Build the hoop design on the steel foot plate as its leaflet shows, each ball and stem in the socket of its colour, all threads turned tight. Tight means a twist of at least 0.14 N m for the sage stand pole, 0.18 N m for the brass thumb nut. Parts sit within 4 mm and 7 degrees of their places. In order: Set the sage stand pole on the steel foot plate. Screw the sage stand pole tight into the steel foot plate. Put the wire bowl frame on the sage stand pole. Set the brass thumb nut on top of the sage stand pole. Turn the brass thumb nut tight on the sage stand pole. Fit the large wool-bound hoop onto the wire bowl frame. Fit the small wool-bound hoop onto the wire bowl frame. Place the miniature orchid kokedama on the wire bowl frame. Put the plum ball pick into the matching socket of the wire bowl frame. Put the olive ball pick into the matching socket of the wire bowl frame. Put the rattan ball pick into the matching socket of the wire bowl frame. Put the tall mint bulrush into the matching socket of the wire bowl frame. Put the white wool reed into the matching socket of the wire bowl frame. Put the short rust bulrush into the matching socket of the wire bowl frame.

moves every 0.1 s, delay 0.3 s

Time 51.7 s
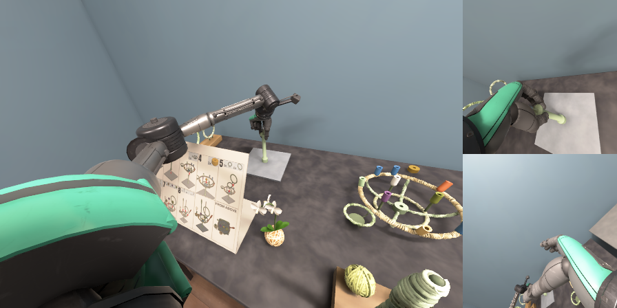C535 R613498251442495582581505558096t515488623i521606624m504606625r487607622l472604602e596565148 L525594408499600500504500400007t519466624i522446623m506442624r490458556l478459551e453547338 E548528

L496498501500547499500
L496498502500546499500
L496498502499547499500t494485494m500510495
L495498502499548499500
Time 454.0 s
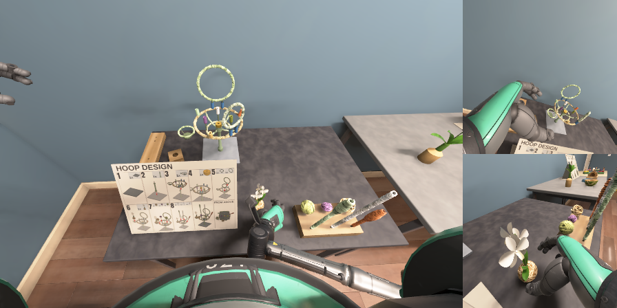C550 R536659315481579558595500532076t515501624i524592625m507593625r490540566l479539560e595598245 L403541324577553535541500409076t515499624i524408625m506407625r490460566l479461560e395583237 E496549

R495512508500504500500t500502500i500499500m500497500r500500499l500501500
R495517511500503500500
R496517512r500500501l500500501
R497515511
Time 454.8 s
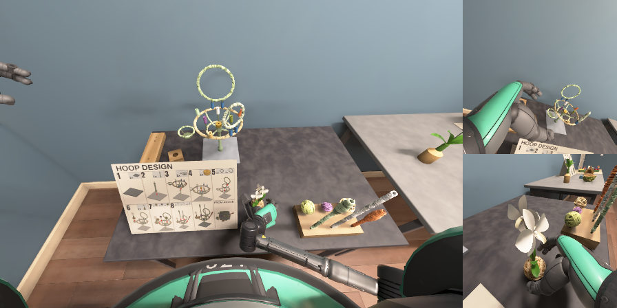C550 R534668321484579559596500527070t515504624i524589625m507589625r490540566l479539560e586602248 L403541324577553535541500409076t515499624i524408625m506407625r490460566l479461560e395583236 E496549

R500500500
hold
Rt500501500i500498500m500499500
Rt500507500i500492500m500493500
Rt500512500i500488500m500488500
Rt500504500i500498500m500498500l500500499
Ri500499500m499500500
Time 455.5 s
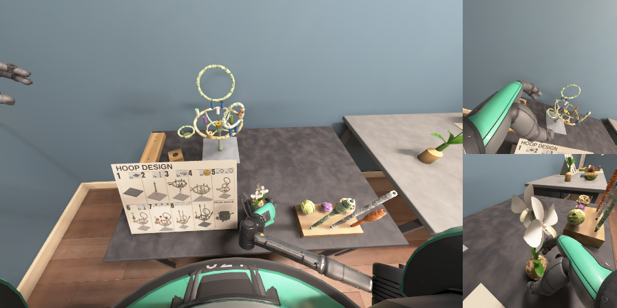C550 R533670323484579559596500527070t515504624i524589625m507589625r490540566l479539560e585602249 L403541324577553535541500409076t515499624i524408625m506407625r490460566l479461560e395583237 E496549

Rt500502500i500497500m500497500
Rm500495500
Rt500505500
Rt500502500i500499500m500499500
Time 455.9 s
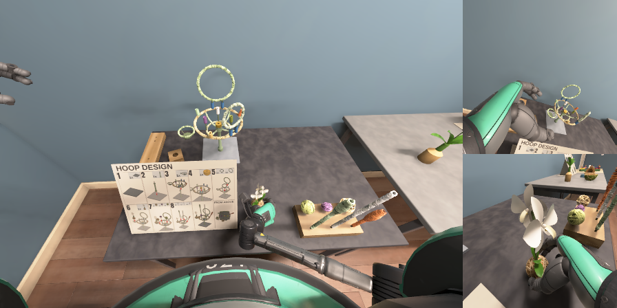C550 R533670323484579559596500527056t515511624i524583625m507583625r490540566l479539559e585602249 L403541324577553535541500409076t515499624i524408625m506407625r490460566l479461560e395583236 E496549

Rt501508499i499497499m500497499r500500498l500500499
Rt501514498i499494499m500493498r500500497l501500497
Rt501516497i499493499m500492498
Rt501517497i500491499m500490498r500500497
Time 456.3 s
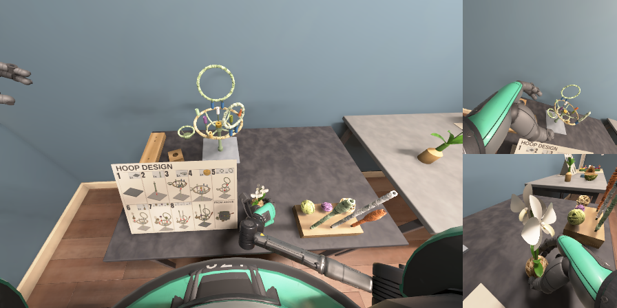C550 R533670323484579559596500527049t515514624i524578625m507579625r490540566l479539559e585602249 L403541324577553535541500409076t515499624i524408625m506407625r490460566l479461560e395583236 E496549

Rt500516498r500500497l501501498
Rt500514498i500492499l501501498
Rt500512498i499494499m499493499r500500497l500500498
Rt500510499i499496500m499495500l500500498
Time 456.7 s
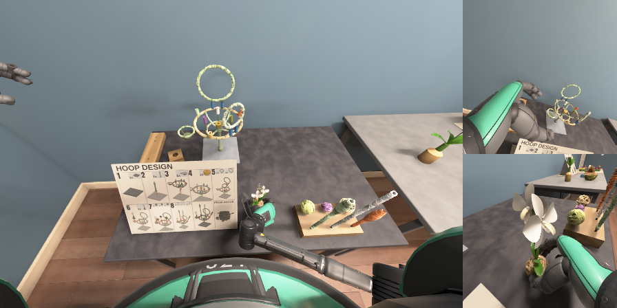C550 R533670323484579559596500527046t515517624i524576625m507579625r490540563l479539557e585602248 L403541324577553535541500409076t515499624i524408625m506407625r490460566l479461560e395583236 E496549

Rt500507499i499497500m500496500r499500497l500500498
R500494500t500506500i500498500m500496500
R500486500t500505500r499501499l500501499e506497503
R503476501499499500500t500503500i500499500m500498500r500502500e513494504
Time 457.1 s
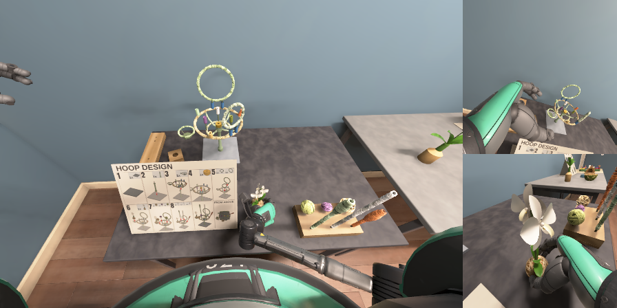C550 R533669323484579559596500527046t515516624i524576625m506578625r491540560l479540554e585602249 L403541324577553535541500409076t515499624i524408625m506407625r490460566l479461560e395583237 E496549

R507468502497496500500t500498500i500502500r500501503l500500503e520491503
R512460503495493499500t500496500i500503500m500502500r500499504e529486503
R515459503494491499500t500497500r500497505l501498504
R510474503496494499500l501498503
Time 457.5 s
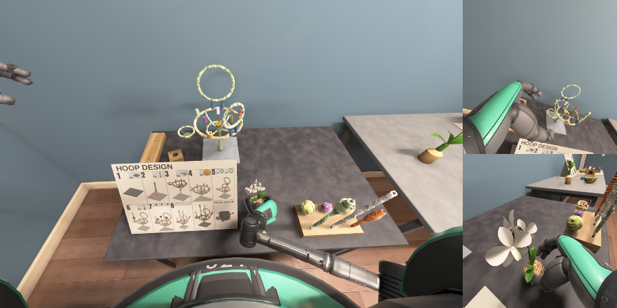C550 R534662323483580558596500528039t515520624i524574625m506575625r490541558l479541552e588601249 L403541324577553535541500409076t515499624i524408625m506407625r490460566l479461560e395583236 E496549

R503492501r500500502l501499503
Rr500501502l500500502
R499500500500500500500
Rl500500501
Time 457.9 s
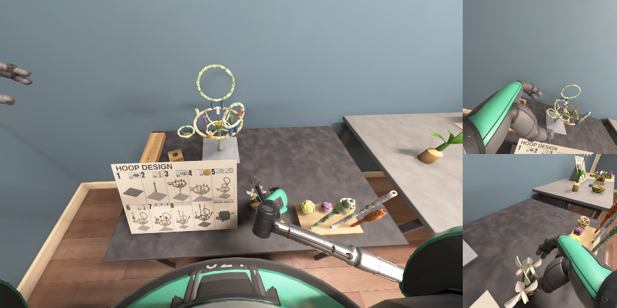C550 R538649323479584551593501537045t515517624i524577625m506577625r490539564l479538557e598595250 L402540324577553535541500409076t515499624i524408625m506407625r490460566l479461560e395583237 E496549

Rr500501501
hold
hold
hold
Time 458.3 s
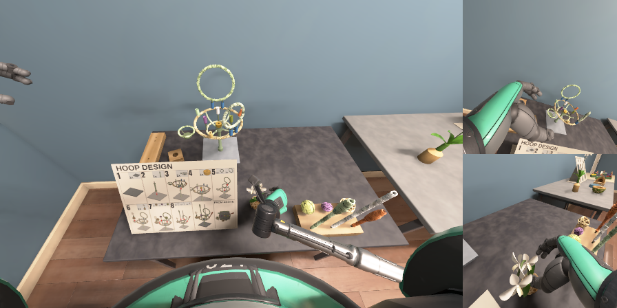C550 R538649323479584550593501537045t515517624i524577625m506577625r490540565l479539559e598595250 L403540324577553535541500409076t515499624i524408625m506407625r490460566l479461560e395583236 E496549

hold
hold
hold
Rt500499500i500501500m500501500
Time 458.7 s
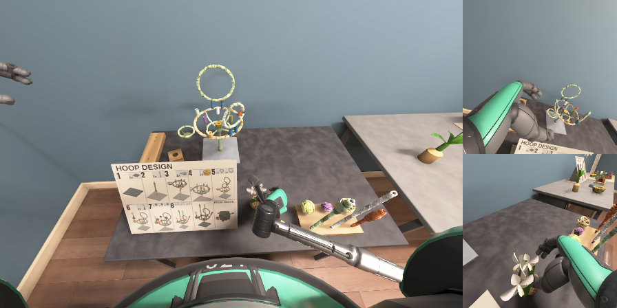C550 R538649323479584551593501537045t515517624i524577625m506577625r490540566l479539559e598595250 L403540324577553535541500409076t515499624i524408625m506407625r490460566l479461560e395583236 E496549

Rt500493500i500506500m500506500
Rt500488500i500512500m500512500
R500499499t500486500i500514500m500514500
hold
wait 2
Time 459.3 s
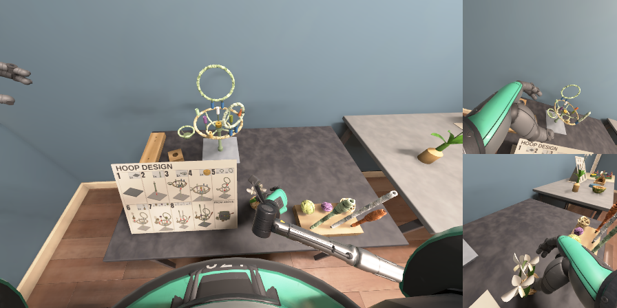C550 R538649323479584551593501537056t515511624i524583625m506582625r490540566l479539559e598595250 L403540324577553535541500409076t515499624i524408625m506407625r490460566l479461560e395583236 E496549

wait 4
R500500499
hold
hold
R501500499
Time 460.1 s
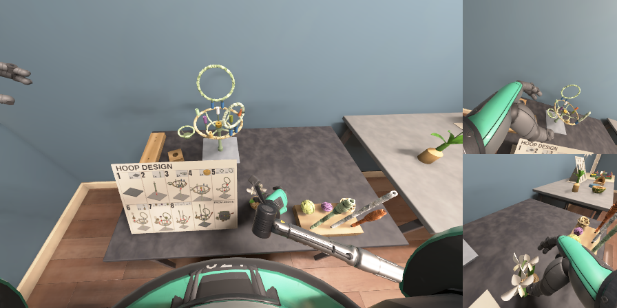C550 R538649323479584551593501537075t515502624i524592625m506592625r490540566l479539559e598595250 L403540324577553535541500409076t515499624i524408625m506407625r490460566l479461560e395583236 E496549

hold
R500500499
R499500495
R499501489
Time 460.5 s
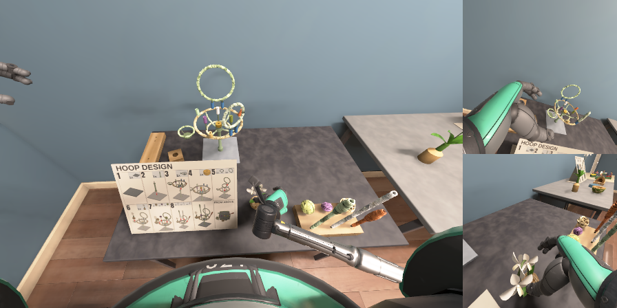C550 R538649323479584551593501537075t515502624i524592625m506592625r490540566l479539559e599595250 L403540324577553535541500409076t515499624i524408625m506407625r490460566l479461560e395583236 E496549

R499503480
R499504472
R497501475501504500500
R495496488502509500500
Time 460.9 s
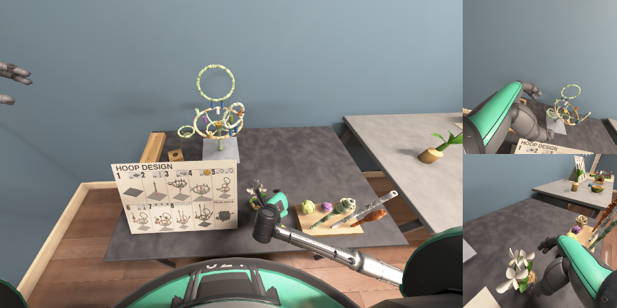C550 R538649320479584551593501537075t515502624i524592625m506592625r490540566l479539559e599595249 L403540324577553535541500409076t515499624i524408625m506407625r490460566l479461560e395583236 E496549

R493493501502511500500e479513493
R493493507502510500500e475514491
R494494507502509500500e477512491
R496494506501508500500e481509494
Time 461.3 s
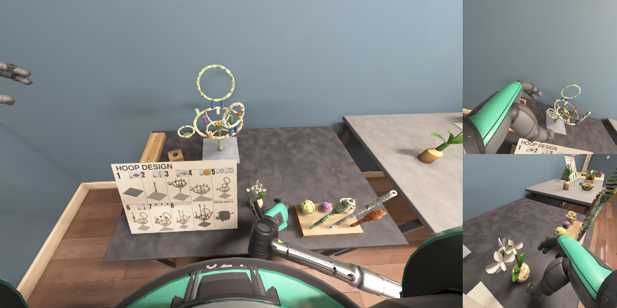C550 R537649312483583554596501529075t515501624i524592625m506592625r490540566l479539559e597597244 L403540324577553535541500409076t515499624i524408625m506407625r490460566l479461560e395583237 E496549

R498496504501505500500e487506497
hold
hold
hold
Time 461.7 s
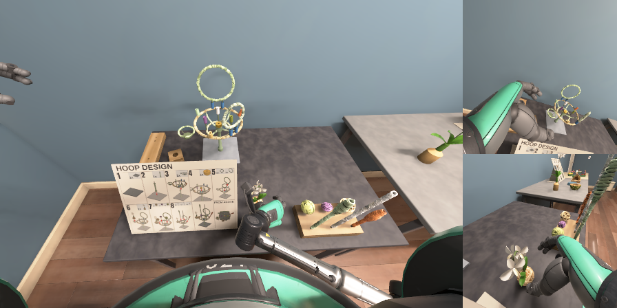C550 R535646315489582557598501517075t515501624i524592625m506592625r490540566l479539559e588602241 L403541324577553535541500409076t515499624i524408625m506407625r490460566l479461560e395583237 E496549

hold
R500502500e495505492 L500503500
R500509500e488514479 L500510500e501510501
R500519499e488522481 L500519500e501519502
R500525499e494524491 L500525501e501525502
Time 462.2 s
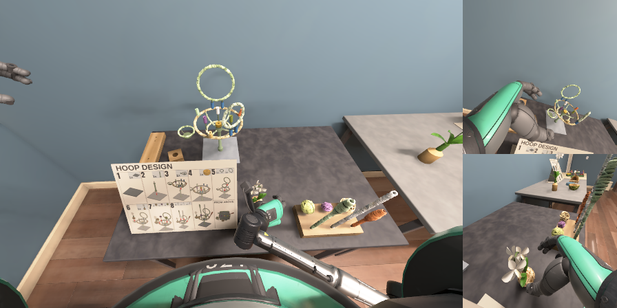C550 R535646315490581557599500517075t515501624i524592625m506592625r490540566l479539559e587603241 L403540324577553535541500409076t515499624i524408625m506407625r490460566l479461560e395583236 E496549

R500527500500500500500e496525494 L500527501e502527502
R500524501e493524491 L500524501e501525503
R500521500e494523492 L500521500e500523503
R500516500e498522497 L500515499e498520504
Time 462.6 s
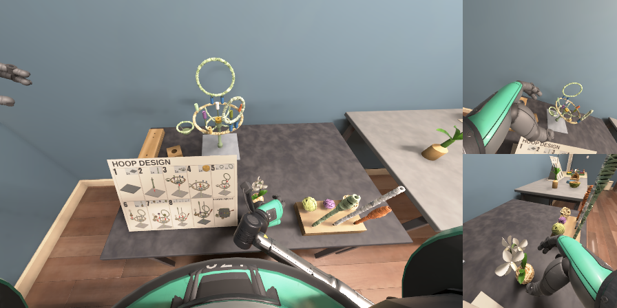C550 R535648314490581557599500517075t515501624i524592625m506592625r490540566l479539559e583604233 L403542323577553535541500409076t515499624i524408625m506407625r490460566l479461560e396584236 E496549

Re501517500 L500508498e496514505
L501501499
hold
hold
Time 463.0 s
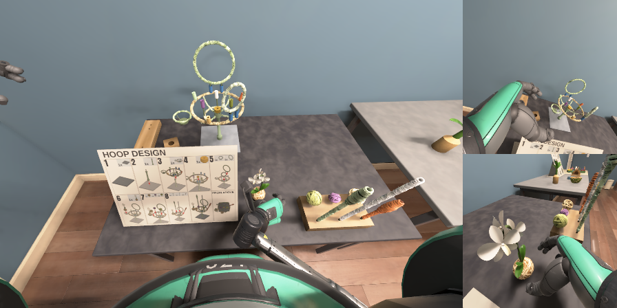C552 R535647311490582557599501517075t515501624i524592625m506592625r490540566l479539559e581603228 L403541321577553535541500409076t515499624i524408625m506407625r490460566l479461560e396584234 E496549

hold
R501501499
R506500498500500502500
R514498496500500505500
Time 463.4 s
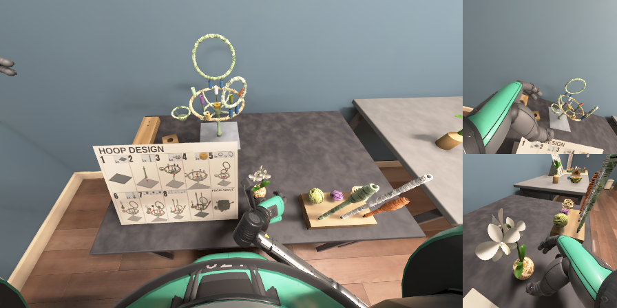C552 R535645310490581557599500517075t515501624i524592625m506592625r490540566l479539559e582603227 L403539320577553535541500409076t515499624i524408625m506407625r490460566l479461560e395583234 E496549

R522495494499499509500
R529493492499499511500
R536488491499500513500e545472484
R539482492499500512500 L500500500
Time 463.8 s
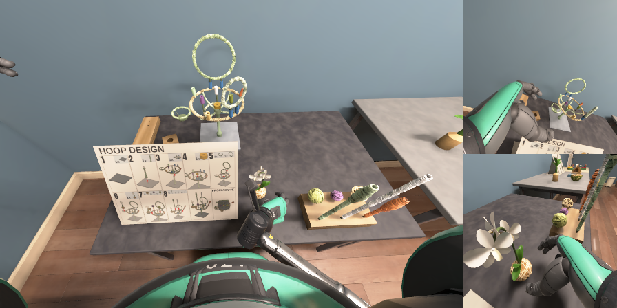C552 R538644309487581557599504517075t515501624i524592625m506592625r490540566l479539559e585602225 L403539320577553535541500409076t515499624i524408625m506407625r490460566l479461560e396583234 E496549

R529474499498502504500
R515471505498505495500
R500484506496510492500
R490502503493514494500e458530511
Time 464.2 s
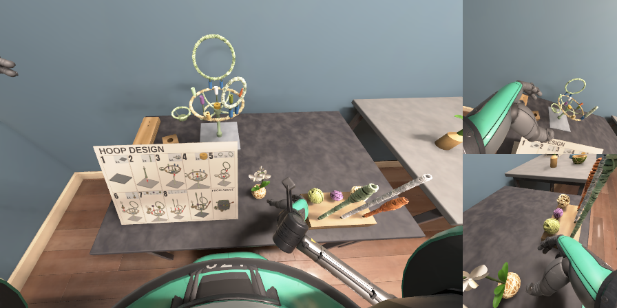C552 R552639306473578556596521517075t515501624i524592625m506592625r490540566l479539559e603591218 L403539320577553535541500409076t515499624i524408625m506407625r490460566l479461560e395583234 E496549

R481515500492516497500e443532504
R476519499494515497500e435527498
R468511499499509495500e439518496
R462500501505503493500e453511501
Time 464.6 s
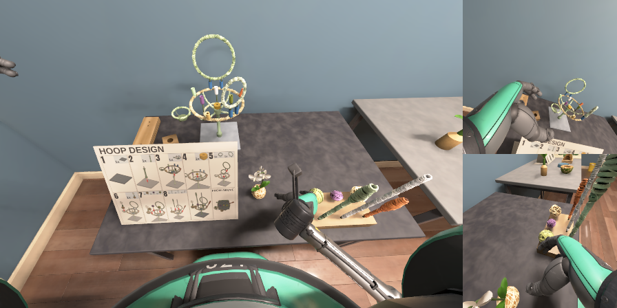C552 R554633307485583553599515503076t515501624i524592625m506592625r490540566l479539559e596596221 L403539320577553535541500409076t515499624i524408625m506407625r490460566l479461560e396583234 E496549

R465495503508498492500e473506507
R473495505508496493500
R481502508506496495500
R486509509505497496500
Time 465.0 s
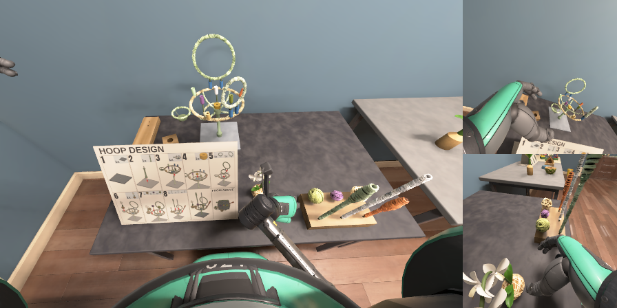C552 R542637307499585553599508489076t515501624i524592625m506592625r490540566l479539559e571605221 L403539320577553535541500409076t515499624i524408625m506407625r490460566l479461560e395583234 E496549

R492512508503498498500
R497511506
R500507503
hold
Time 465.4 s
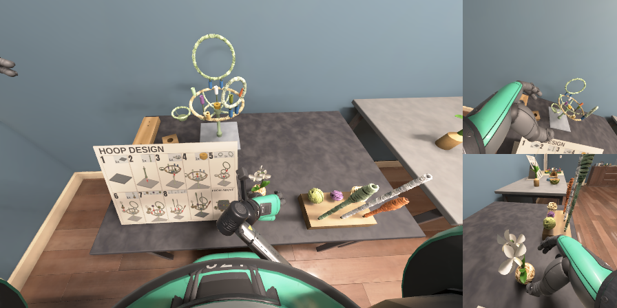C552 R533638310503579561600500494076t515501624i524592625m506592625r490540566l479539559e566606225 L403539320577553535541500409076t515499624i524408625m506407625r490460566l479461560e395583234 E496549

R501500500
hold
R500501501t500503500i500497500m500497500
R500505504500499500500t500506500m500498500
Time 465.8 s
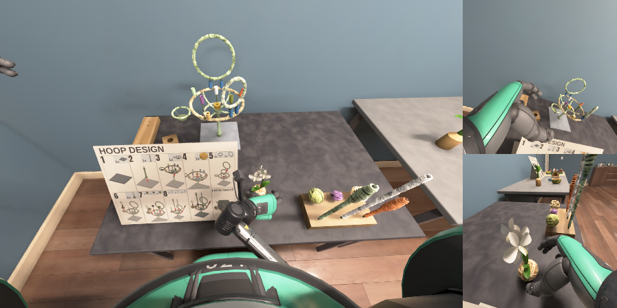C552 R532641312503579561600500495076t515501624i524592625m506592625r490540566l479539559e566606226 L403539320577553535541500409076t515499624i524408625m506407625r490460566l479461560e395583234 E496549

R500509507t500502500m500498500
R501513511500498500500m500499500
R501516513501497500500t500499500
R501516512
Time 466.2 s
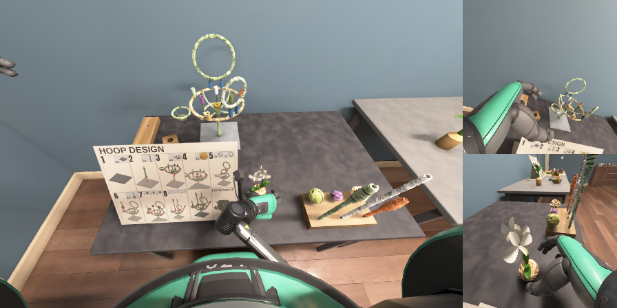C552 R532642313503579561600500496071t515504624i524590625m506590625r490540566l479539559e566606226 L403539320577553535541500409076t515499624i524408625m506407625r490460566l479461560e396583234 E496549

R501513510500498500500
R501510508
R501507506
R500504503
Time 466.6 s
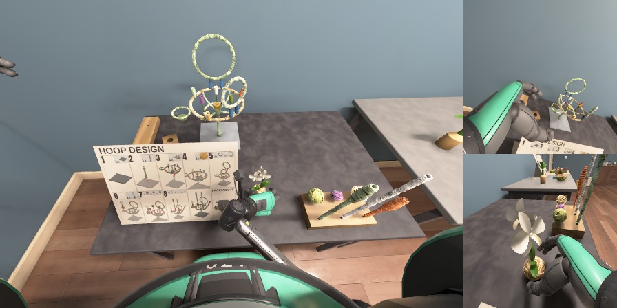C552 R532648318501578562600500499070t515504624i524589625m506590625r490540566l479539559e565606229 L403539320577553535541500409076t515499624i524408625m506407625r490460566l479461560e395583234 E496549

hold
hold
hold
Rt500506500i500493500m500494500
